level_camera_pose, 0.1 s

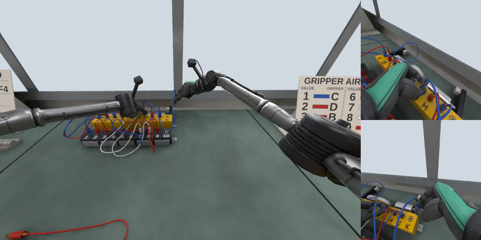R -17 279 576, -69 72 -2, -4 0 100, 3, tips 17 32 124, 17 57 126, 7 45 63, -10 43 56, -22 42 51. L -181 334 546, 40 70 60, 86 -5 -51, 3, tips 14 -34 125, 16 -58 126, 7 -45 64, -10 -43 57, -22 -41 52. Base. Camera 430, 1 58 82, 100 -1 0
R496570394431572498496500600003t500500500i500500500m500500500r500500500l500500500 L455583386540570560586495449003t500500500i500500500m500500500r500500500l500500500 B500500500

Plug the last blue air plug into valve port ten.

R496570394431572498496500600000t503515495i502484494l501500500 L455584386542569559586491449000t502490497i501510497l501500499
